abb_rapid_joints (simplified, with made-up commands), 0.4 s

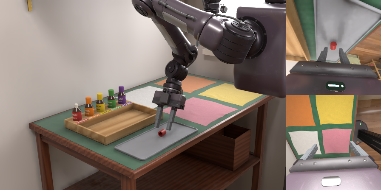R joints 150 42 -132 118 -73 38 -115, 420 -212 262, 0 0 -100, -100 -1 0, 110. L joints 114 9 -136 116 -72 15 105, 353 195 42, -9 49 -87, -98 -18 0, 38. Torso joints 684. Base. Camera -446 1172 598, 64 -70 -33, -74 -67 -3
T_ROB_R: MoveAbsJ [150.2,41.6,-132.4,117.5,-73.4,38.0,-115.3], v10, fine, tool0;
T_ROB_R: g_MoveTo 110.0;
T_ROB_L: MoveAbsJ [114.4,8.6,-136.0,116.0,-72.1,14.5,104.6], v10, fine, tool0;
T_ROB_L: g_MoveTo 38.2;
Set_torso [684.4];
Set_base [0.0,0.0,0.0];

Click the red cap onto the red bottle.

T_ROB_L: MoveAbsJ [112.0,7.9,-137.0,114.4,-71.2,12.8,104.7], v50, fine, tool0;
